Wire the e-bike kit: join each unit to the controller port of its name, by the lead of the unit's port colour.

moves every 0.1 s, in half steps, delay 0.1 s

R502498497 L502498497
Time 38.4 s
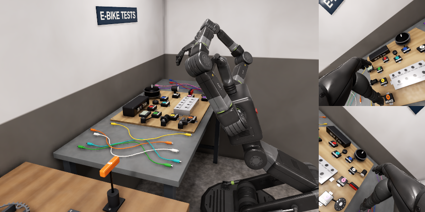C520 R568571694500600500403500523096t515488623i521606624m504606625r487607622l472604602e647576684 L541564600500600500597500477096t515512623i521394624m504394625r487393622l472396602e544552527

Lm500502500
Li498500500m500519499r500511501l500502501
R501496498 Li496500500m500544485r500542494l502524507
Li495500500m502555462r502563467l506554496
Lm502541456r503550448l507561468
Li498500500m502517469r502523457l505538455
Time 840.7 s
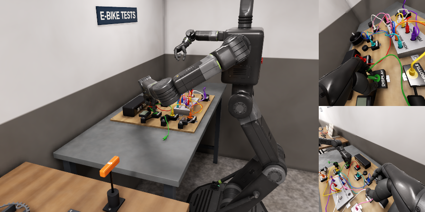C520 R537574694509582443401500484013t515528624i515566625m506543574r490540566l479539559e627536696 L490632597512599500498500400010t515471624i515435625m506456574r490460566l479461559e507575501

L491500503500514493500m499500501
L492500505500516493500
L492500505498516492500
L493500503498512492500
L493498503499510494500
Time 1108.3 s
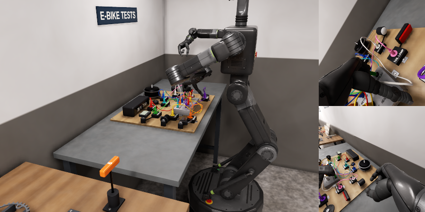C520 R547574743509582443401499484013t515528624i515566625m506543574r490540566l479539559e637536745 L545630652483598489577506437053t578527597i520459564m506459564r490463559l479463554e521577581

L507502497
L508502498
hold
L508504498
L504504498
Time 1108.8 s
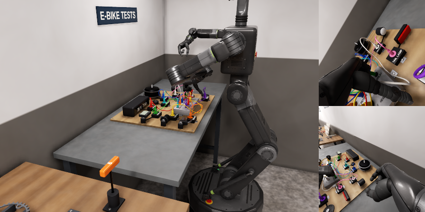C520 R547574743509582443401499484013t515528624i515566625m506543574r490540566l479539559e637536745 L546629653483598489577506437053t578527597i520459564m506459564r490463559l479463554e522577582

hold
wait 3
L502500497
L502496497
L501492498
L501490498e497492508
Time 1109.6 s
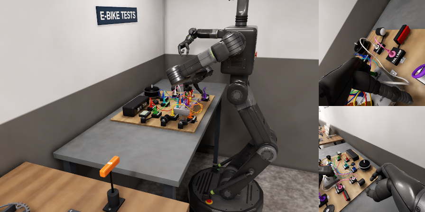C520 R547574743509582443401500484013t515528624i515566625m506543574r490540566l479539559e637536745 L547629653483598489577506437053t578527597i520459564m506459564r490463559l479463554e522577582

L501488498
L501484498
L501482498
L501480498
L501474498
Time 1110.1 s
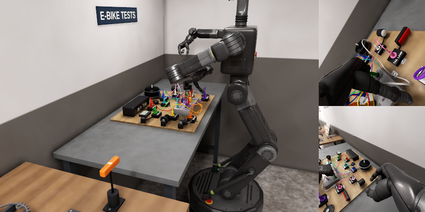C520 R547574743509582443401500484013t515528624i515566625m506543574r490540566l479539559e637536745 L547626653484598488577506437053t578527597i520459564m506459564r490463559l479463554e521576583

L499466497
L499460497
L499462497
L501474498
hold
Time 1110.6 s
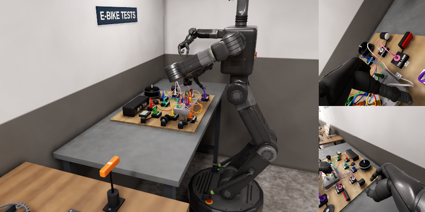C520 R547574743509582443401500484013t515528624i515566625m506543574r490540566l479539559e637536745 L547618653484598488577505437053t578527597i520459564m505459564r490463559l479463554e520573584

hold
L499498497
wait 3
L499492497500508500500e492486497
L498484499500516500500e485478490
L497474498502528501500e477468480
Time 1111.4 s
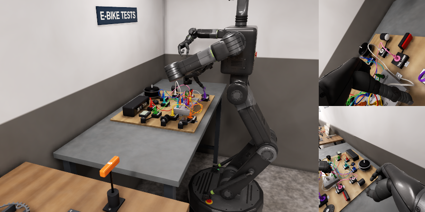C520 R547574743509582443401499484013t515528624i515566625m506543574r490540566l479539559e637536745 L547616653483598489574505433053t578527597i520459564m506459564r490463559l479463554e519571583

L497470498501536498500e474464474
L495466497501540498500
L494466498501540498500
L495472497500540500500
L495480497500540500500
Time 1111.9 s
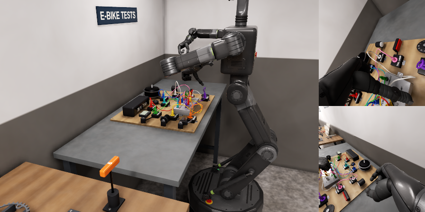C520 R547574743509582443401500484013t515528624i515566625m506543574r490540566l479539559e637536745 L545609653481598495550505413053t578527597i520459564m506459564r490463559l479463554e512562575

L495488497501540498500
L492494497501540498500e485468457
L492498497501540498500
L494498498501540498500
L495498497501540498500
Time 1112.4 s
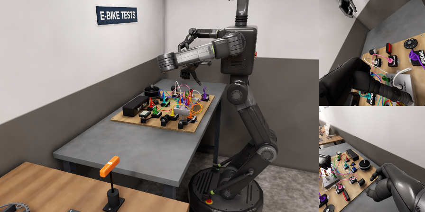C520 R547574743509582443401500484013t515528624i515566625m506543574r490540566l479539559e637536745 L544608653481598502518505402053t578527597i520459564m505459564r490463559l479463554e509555565

L495498497500540500500
L492500497500540500500
L494498498500540500500e492464478
L494498498501540498500
L494498498501540498500
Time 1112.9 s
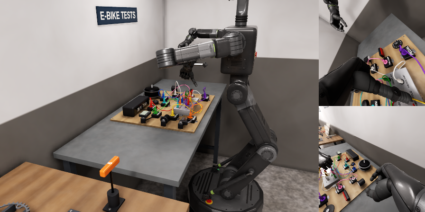C520 R547574743509582443401500484013t515528624i515566625m506543574r490540566l479539559e637536745 L542608654483598508484505401053t578527597i520459564m505459564r490463559l479463554e507547558

L493500496501540498500
L495500497500540500500e495446504
L492500497500540500500
L494500498500540500500
L494502498500540500500
